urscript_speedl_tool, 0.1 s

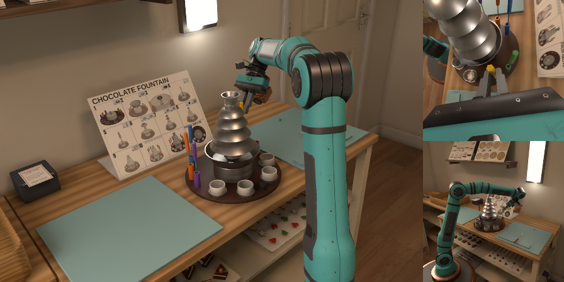R 83 549 1253, -36 79 -50, -80 2 61, 12. Camera 729, -3 47 88, 100 5 0

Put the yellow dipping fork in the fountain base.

speedl(in_tool([-0.044, 0.008, 0.054, 0.04, -0.01, 0.04]), a=5)
rq_move(240)
